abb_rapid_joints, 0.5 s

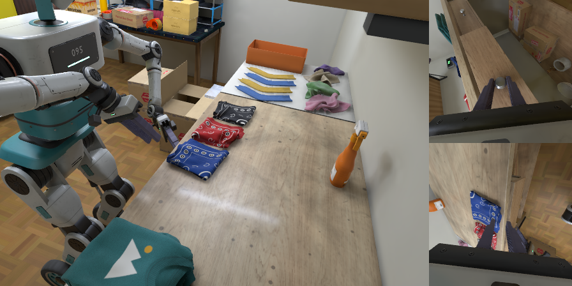R joints 110 41 -110 139 -123 58 22, 411 -48 948, 50 36 -79, -86 14 -48, 30. L joints 32 64 -95 106 -100 -36 44, 426 161 751, 74 -64 -22, 2 35 -94, 34. Torso joints 328. Base. Camera 763 -703 1466, -18 79 -58, 96 28 9
T_ROB_R: MoveAbsJ [109.9,41.4,-109.8,138.8,-122.7,58.5,22.3], vmax, fine, tool0;
T_ROB_R: g_MoveTo 30.0;
T_ROB_L: MoveAbsJ [32.3,64.0,-95.1,106.0,-99.8,-35.9,43.9], vmax, fine, tool0;
T_ROB_L: g_MoveTo 33.9;
Set_torso [327.9];
Set_base [0.0,0.0,0.0];

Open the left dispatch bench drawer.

T_ROB_R: MoveAbsJ [109.9,41.3,-109.7,139.0,-122.8,58.7,22.6], vmax, fine, tool0;
T_ROB_L: MoveAbsJ [25.9,68.9,-97.9,112.0,-103.0,-41.8,40.2], vmax, fine, tool0;
T_ROB_L: g_MoveTo 0.0;
